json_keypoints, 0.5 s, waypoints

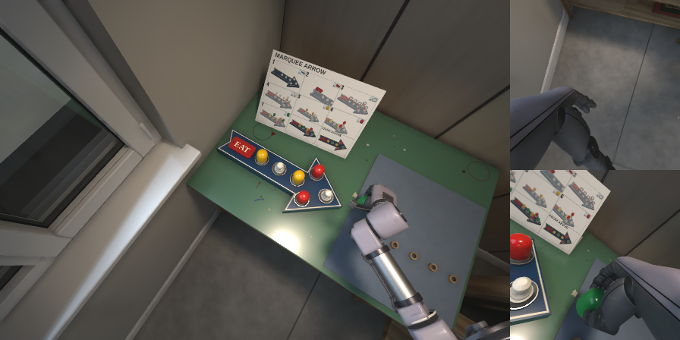R 304 -430 929, 0 0 -100, 66 -75 0, 33, tips 15 23 124, 23 71 125, 5 72 125, -12 43 56, -28 40 51. L -168 256 660, -79 -9 -61, -61 -3 79, 96, tips 15 12 123, 26 -105 124, 5 -106 125, -16 -106 122, -40 -102 103. Base. Camera 214 -15 1733, 35 -10 -93, -27 -96 0
{"right": {"points": [303.6, -429.8, 1048.5, 286.4, -409.7, 928.6, 321.1, -449.5, 928.5], "thumb": [14.6, 23.5, 123.6], "index": [22.6, 70.6, 124.9], "middle": [5.0, 72.0, 124.8], "ring": [-11.8, 42.9, 55.6], "little": [-27.7, 40.1, 50.7]}, "left": {"points": [-73.1, 267.4, 732.7, -203.0, 254.2, 705.9, -132.6, 258.1, 613.8], "thumb": [15.0, 12.1, 123.1], "index": [25.9, -105.5, 124.4], "middle": [5.0, -106.2, 125.3], "ring": [-16.1, -106.4, 121.7], "little": [-39.7, -102.0, 103.2]}, "base": [0.0, 0.0, 0.000]}

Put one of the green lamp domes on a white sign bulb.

{"right": {"points": [365.7, -343.4, 1065.6, 350.3, -332.2, 945.6, 381.1, -353.5, 945.5], "thumb": [16.7, 43.9, 117.7], "index": [21.6, 60.9, 122.8], "middle": [5.0, 60.4, 120.9], "ring": [-11.6, 42.4, 55.8], "little": [-27.5, 40.0, 50.9]}, "left": {"points": [-72.6, 266.3, 732.3, -202.7, 254.4, 706.0, -132.6, 258.0, 613.7], "thumb": [15.0, 12.0, 123.1], "index": [25.9, -105.4, 124.4]}, "base": [0.4, 0.3, 0.000]}
